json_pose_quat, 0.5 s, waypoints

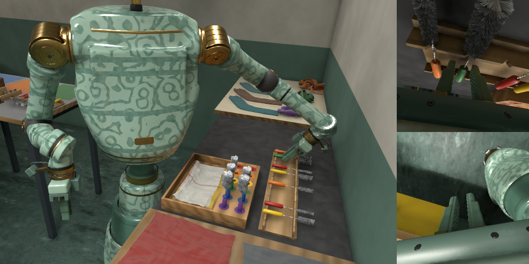R 247 -237 46, 13 -1 -99, -99 9 -13, 15. L 50 597 29, -33 -49 -81, 83 -56 0, 26. Base. Camera 987 -77 646, -86 26 -43, 27 96 5
{"right": {"position": [0.247, -0.237, 0.046], "rotation": [0.044, -0.674, 0.736, -0.050], "gripper": 0.015}, "left": {"position": [0.050, 0.597, 0.029], "rotation": [0.145, 0.838, 0.448, -0.275], "gripper": 0.026}, "base": [0.000, 0.000, 0.000]}

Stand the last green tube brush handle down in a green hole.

{"left": {"gripper": 0.016}, "base": [0.000, 0.000, -0.001]}
